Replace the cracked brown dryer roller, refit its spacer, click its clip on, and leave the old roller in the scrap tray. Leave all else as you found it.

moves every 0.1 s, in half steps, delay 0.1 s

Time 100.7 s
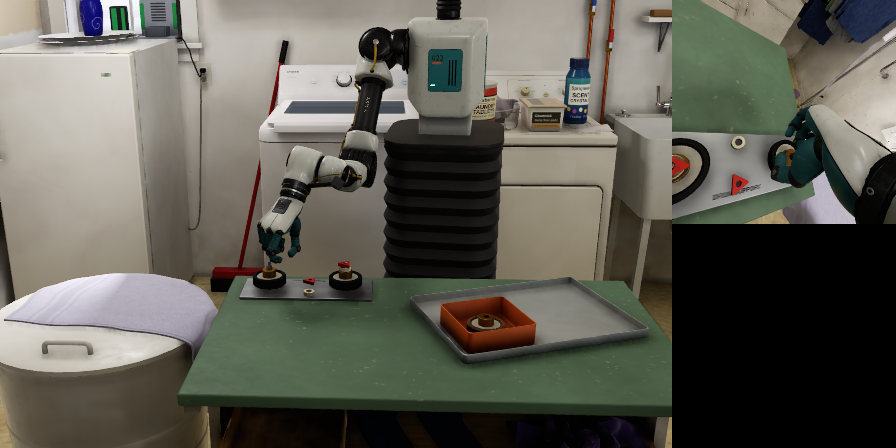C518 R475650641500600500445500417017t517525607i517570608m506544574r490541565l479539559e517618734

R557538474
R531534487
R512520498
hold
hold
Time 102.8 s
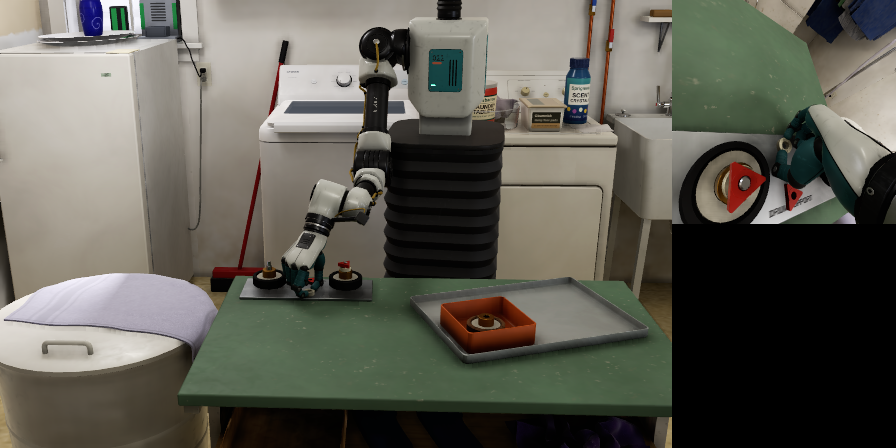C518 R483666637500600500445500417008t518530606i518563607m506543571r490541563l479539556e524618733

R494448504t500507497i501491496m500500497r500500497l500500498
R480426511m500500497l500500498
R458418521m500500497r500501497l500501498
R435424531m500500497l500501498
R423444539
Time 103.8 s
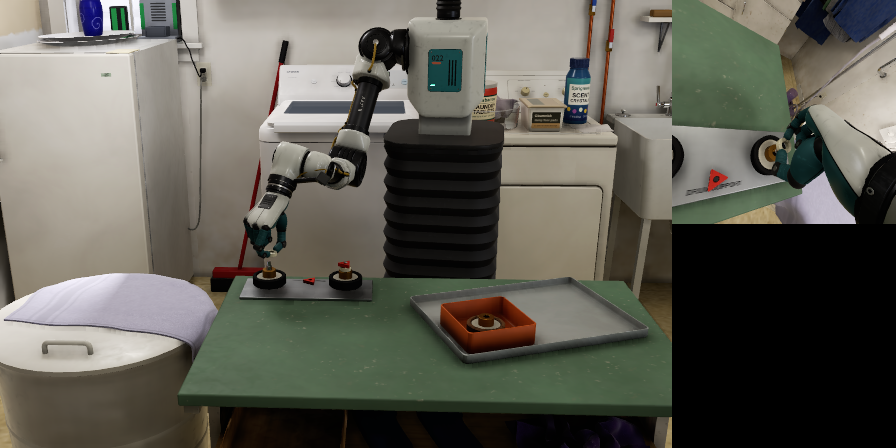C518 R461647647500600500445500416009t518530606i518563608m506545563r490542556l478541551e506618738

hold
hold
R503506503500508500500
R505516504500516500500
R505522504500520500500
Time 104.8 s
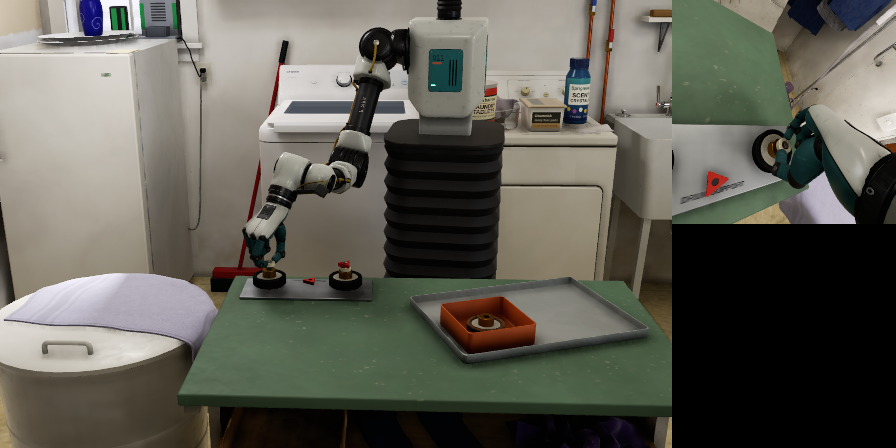C518 R461653648500600500444500417009t518530606i518563608m506545563r490542556l478541551e506619740

R502500501500490500500
R504500502500516500500
R504498502500522500500
hold
hold
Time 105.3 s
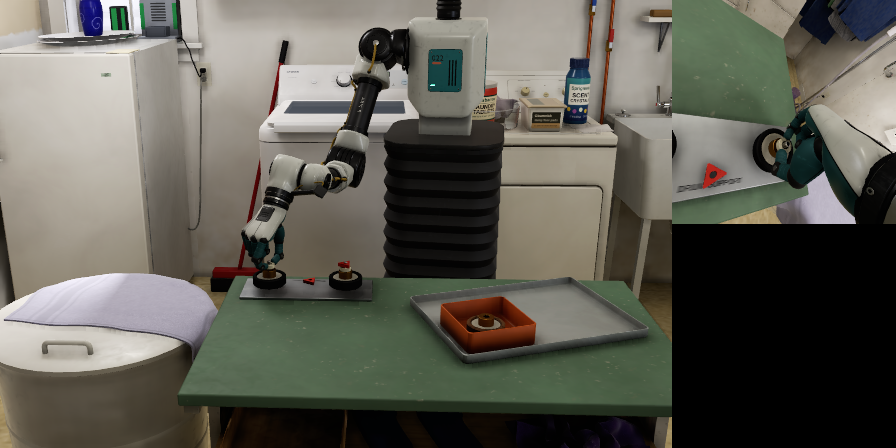C518 R461654648500600500445500416009t518530606i518563608m506545563r490542556l478541551e506619740

hold
R502500501
R504504502t499505498i501493497r500501500
R504502502t500502499i501497499
Rt500499500i500501500r500499500
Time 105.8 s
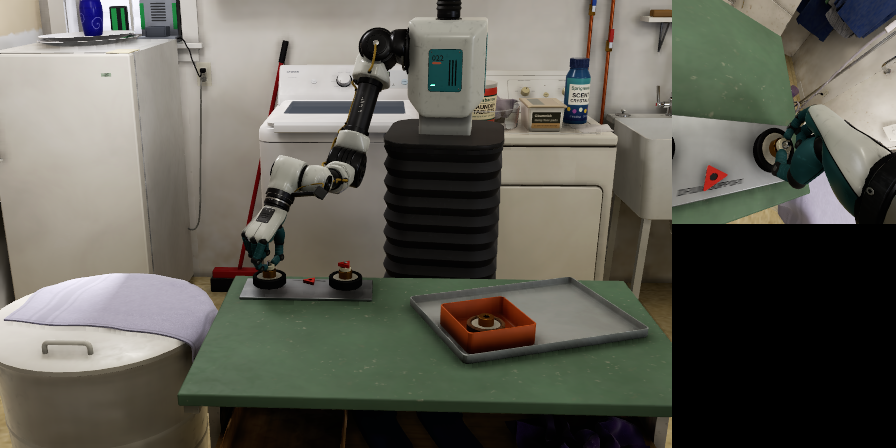C518 R461655648500600500445500416009t518530606i518563608m506545563r490543556l478541551e507619740

Rt500496501i499503500r500499500
Rt500494501i499505500
Rt499495500i499506499m500499505r500499502l500499501
Rt499498499i500503499m500500506r500499506l501498506
Rm500500506
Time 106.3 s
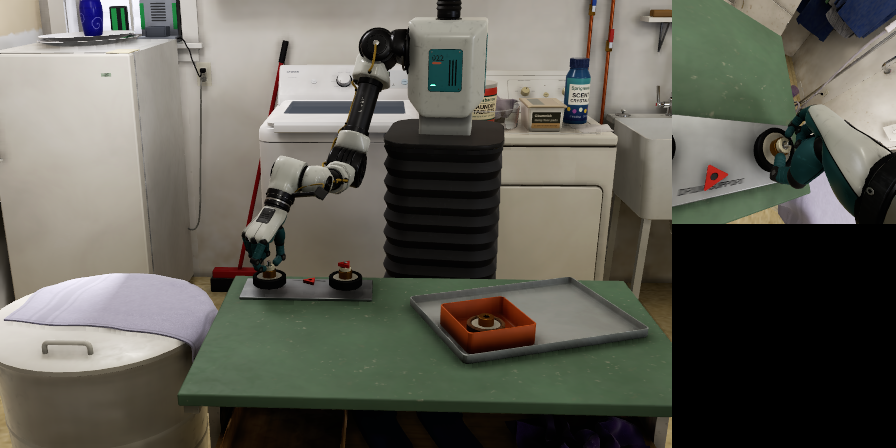C518 R461655648500600500445500416017t517524607i517570607m506544567r490541559l478540553e507619740

Rm500500506l500499503
Rm500499505r500500502l500500502
Rr500500502l500500502
Rr500500502
Rr500500502l500500502
Rr500500502
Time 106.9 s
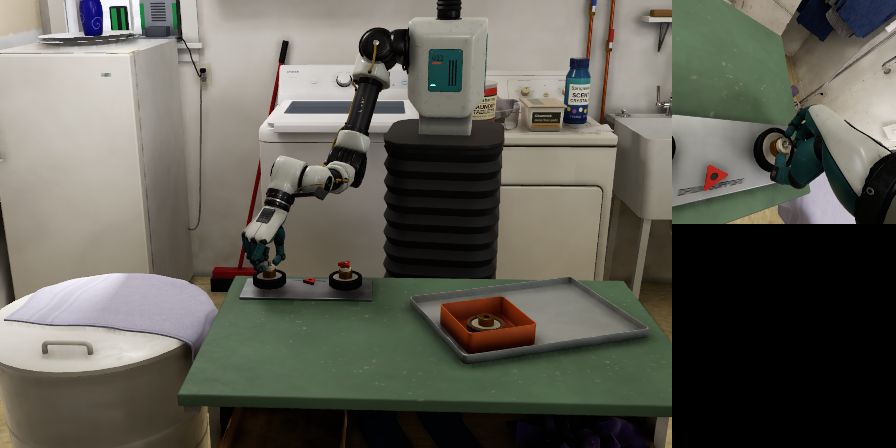C518 R461655648500600500445500416017t517524606i517569607m506543574r490540565l478539559e507619740

R502490501t500498500i500502500
R502480501l501500500
R511468505
R528458510500502500500
R556464517500504500500
R579484523500506500500
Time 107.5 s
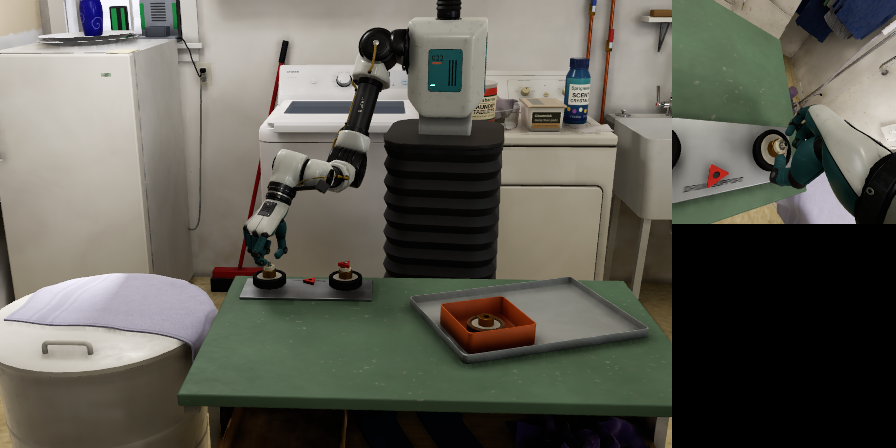C518 R464649649500600500444500417020t517522606i517571607m506543574r490540566l479539560e509620741

R590510528500508500500
R586530528500508500500
R568538520500506500500
R538536512
R517526505
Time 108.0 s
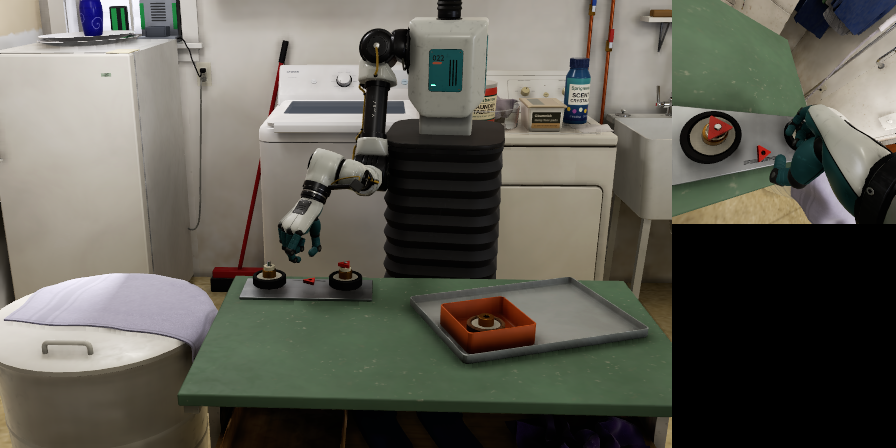C518 R483654654500600500440500420020t517522606i517571607m506543574r490540566l479539560e526625746

hold
hold
hold
hold
R502508501500498500500
R502522501500494500500
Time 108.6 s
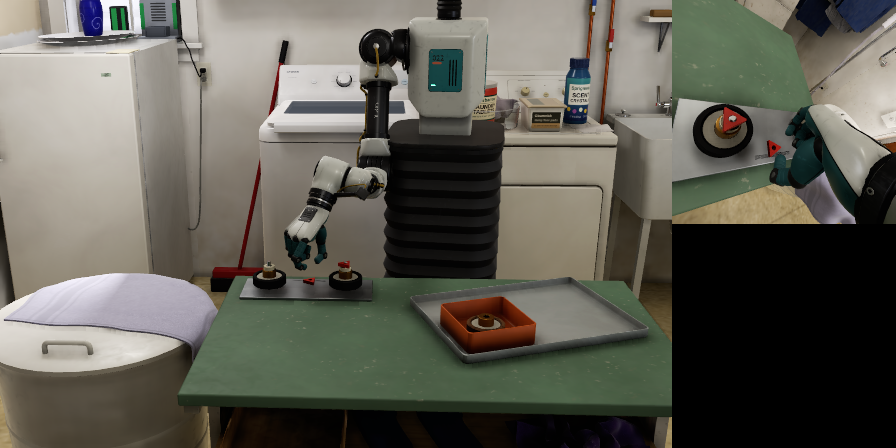C518 R484657654500600500440500420020t517522606i517571607m506543574r490540566l479539560e526625747

R501536503500494500500
R501538503500494500500t500505500i500495500
R501534503
R502520501i500495500
Rt500502500i500495500
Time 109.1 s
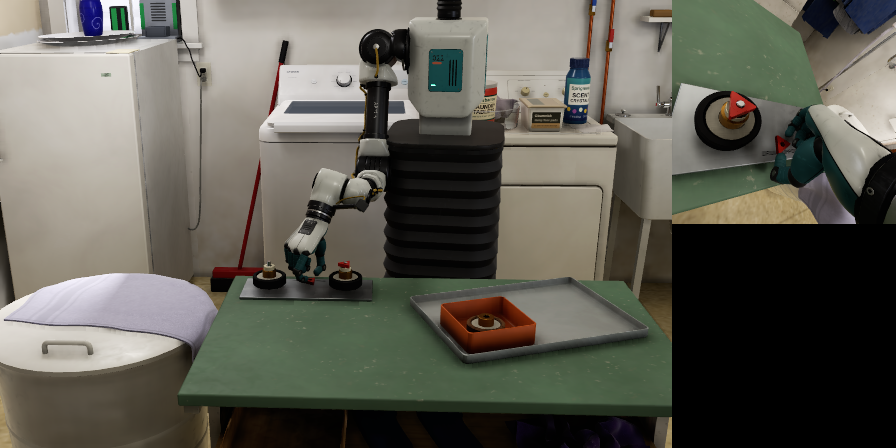C518 R483665655500600500443500418014t517526606i517568607m506543574r490540566l479539560e526626749

R502500501i500495500
Rt500497500i500499500
Rt500500499i500499499r500500499l500500499
Rt500504498i500497498m500500497r500500497l500500497
Rt501506498i501496498
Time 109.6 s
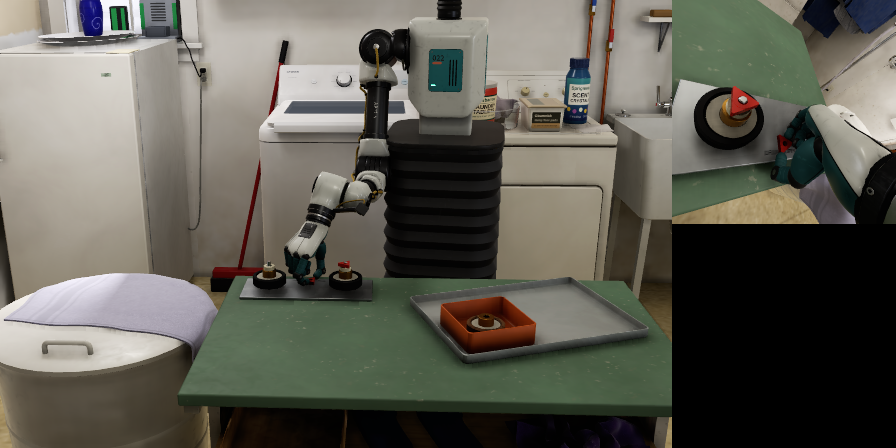C518 R483666654500600500443500418012t517526606i518564607m506543574r490540565l479539559e525626749

Rm500500497r500500497l501500497
Rt500505499i501493498m500500497r500500497
Rm500500497l501501498
Rm500500497r500500497l500500498
R502496501t500506498m500500497l500500498
